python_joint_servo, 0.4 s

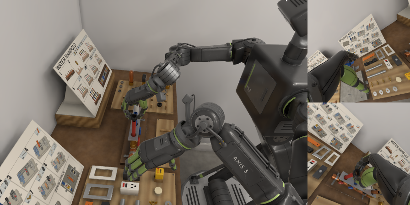R joints 80 10 -72 88 41 -97 75, 561 14 1038, 2 0 -100, 99 -13 2, 20, tips 17 29 124, 24 64 125, 6 64 124, -10 43 56, -22 42 51. L joints 74 59 -50 107 64 -90 39, 519 299 1113, 0 0 -100, -100 0 0, 96, tips 15 12 123, 21 -106 124, 4 -106 125, -13 -107 122, -28 -104 102. Torso joints 451. Base. Camera 584 650 1635, -11 -76 -64, -99 8 8
right.servo_j([1.395, 0.178, -1.265, 1.528, 0.711, -1.687, 1.304])
right.gripper.move(0.020)
right.move_thumb(0.017, 0.029, 0.124)
right.move_index(0.024, 0.064, 0.125)
right.move_middle(0.006, 0.064, 0.124)
right.move_ring(-0.010, 0.043, 0.056)
right.move_little(-0.022, 0.042, 0.051)
left.servo_j([1.296, 1.024, -0.867, 1.866, 1.122, -1.570, 0.678])
left.gripper.move(0.096)
left.move_thumb(0.015, 0.012, 0.123)
left.move_index(0.021, -0.106, 0.124)
left.move_middle(0.004, -0.106, 0.125)
left.move_ring(-0.013, -0.107, 0.122)
left.move_little(-0.028, -0.104, 0.102)
torso.move(0.451)
base.move(0.000, 0.000, 0.000)

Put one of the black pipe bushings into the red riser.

right.servo_j([1.377, 0.178, -1.277, 1.530, 0.696, -1.680, 1.309])
right.gripper.move(0.006)
right.move_thumb(0.017, 0.042, 0.121)
right.move_index(0.023, 0.056, 0.123)
right.move_middle(0.006, 0.059, 0.123)
right.move_ring(-0.011, 0.043, 0.055)
right.move_little(-0.021, 0.041, 0.051)
